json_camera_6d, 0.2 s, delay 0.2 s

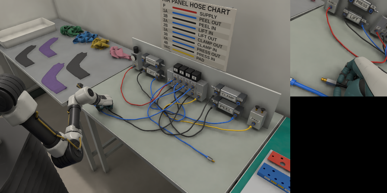R -230 69 1308, -6 66 75, 78 -44 45, 4, tips 18 32 106, 19 57 108, 6 44 75, -10 40 66, -22 39 59. Base. Camera 854, -7 -77 -63
{"arm": {"position": [-0.230, 0.069, 1.308], "rotation": [-0.621, -0.609, 0.492, 0.781, -0.436, 0.446], "gripper": 0.004, "thumb": [0.018, 0.032, 0.106], "index": [0.019, 0.057, 0.108], "middle": [0.006, 0.044, 0.075], "ring": [-0.010, 0.040, 0.066], "little": [-0.022, 0.039, 0.059]}, "base": [0.000, 0.000, 0.000]}

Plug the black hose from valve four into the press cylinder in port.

{"arm": {"position": [-0.228, 0.073, 1.311], "rotation": [-0.621, -0.607, 0.496, 0.782, -0.436, 0.445], "gripper": 0.002, "thumb": [0.017, 0.031, 0.106], "index": [0.020, 0.051, 0.108], "middle": [0.006, 0.044, 0.074], "ring": [-0.010, 0.040, 0.066], "little": [-0.021, 0.039, 0.059]}, "base": [0.000, 0.000, 0.000]}
